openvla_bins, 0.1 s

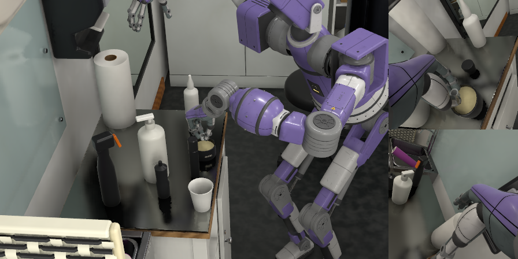R -124 -326 1947, 6 80 59, -79 40 -46, 96, tips 15 -12 123, 21 106 124, 4 106 125, -13 107 122. L 27 18 1962, 6 81 59, 74 36 -57, 9, tips 15 -36 124, 24 -59 125, 6 -60 124, -10 -43 55. Camera 2092, -6 -80 -59

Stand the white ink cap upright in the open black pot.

128 128 128 128 128 128 255 128 128 128 128 128 128 128 128 128 128 128 128 129 132 131 128 128 128 0 128 128 128 128 128 128 128 128 128 128 128 128
